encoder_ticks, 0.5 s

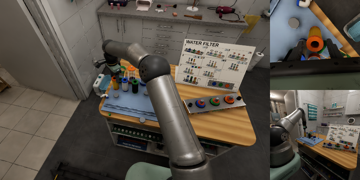R joints -29 58 22 57 -20 69 88, 572 428 107, 0 0 -100, 64 77 0, 58. Torso joints 506. Base. Camera 8 167 713, 63 14 -77, 22 -98 0
1721,2707,2300,2693,1820,2831,3054,58,506,0,0,2048

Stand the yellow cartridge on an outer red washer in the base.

1720,2716,2296,2699,1818,2814,3055,58,506,0,0,2048
